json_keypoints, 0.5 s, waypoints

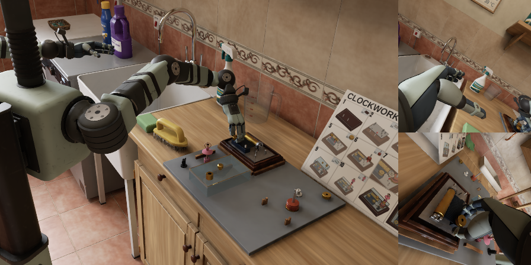R 554 -356 69, 0 0 -100, -65 -76 0, 31, tips 12 19 104, 20 62 105, 5 62 105, -8 35 52. L 534 202 270, 19 -97 -15, -98 -19 0, 81, tips 13 10 103, 18 -89 104, 3 -89 105, -11 -90 102. Base. Camera -514 -808 761, 75 42 -51, 50 -86 3
{"right": {"points": [554.2, -356.0, 189.3, 570.2, -337.0, 69.2, 537.2, -375.5, 69.4], "thumb": [12.4, 18.5, 104.5], "index": [19.5, 62.0, 104.9], "middle": [4.9, 61.8, 104.9], "ring": [-8.3, 35.2, 52.0]}, "left": {"points": [511.8, 318.8, 288.1, 485.0, 192.7, 270.7, 583.7, 211.9, 270.2], "thumb": [12.6, 10.3, 103.3], "index": [17.8, -89.0, 104.3], "middle": [3.3, -89.5, 105.3], "ring": [-10.6, -90.1, 102.1]}, "base": [0.0, 0.0, 0.000]}

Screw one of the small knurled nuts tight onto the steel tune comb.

{"right": {"points": [552.3, -357.6, 189.6, 556.4, -333.6, 69.5, 548.1, -382.6, 69.8], "thumb": [11.8, 18.0, 104.5], "index": [19.6, 61.1, 105.0], "middle": [4.9, 60.3, 105.2], "ring": [-8.3, 34.0, 54.9]}, "left": {"points": [511.7, 318.6, 288.4, 484.9, 192.5, 270.9, 583.6, 211.7, 270.3]}, "base": [0.1, -0.1, 0.000]}
